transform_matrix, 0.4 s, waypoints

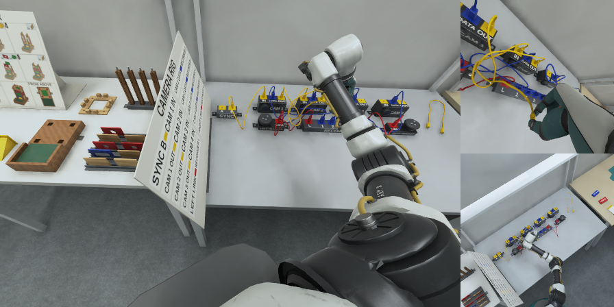R 392 -637 943, -41 -4 -91, 56 -80 -22, 0, tips 16 36 124, 16 56 126, 6 45 63, -10 42 56, -22 42 51. Base. Head -29 50. Camera 88 -43 1402, 52 -31 -80, -48 -88 3
matrix: 0.716 0.564 -0.412 0.392 0.604 -0.796 -0.039 -0.637 -0.350 -0.221 -0.910 0.943; gripper: 0.000; thumb: 0.016 0.036 0.124; index: 0.016 0.056 0.126; middle: 0.006 0.045 0.063; ring: -0.010 0.042 0.056; little: -0.022 0.042 0.051
base: 0.000 0.000 0.000
head: -0.499 0.867

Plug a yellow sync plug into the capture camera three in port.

matrix: 0.603 0.789 -0.121 0.468 0.792 -0.573 0.209 -0.627 0.096 -0.222 -0.970 0.996; thumb: 0.017 0.053 0.118; index: 0.019 0.038 0.119; ring: -0.010 0.043 0.056; little: -0.021 0.041 0.051
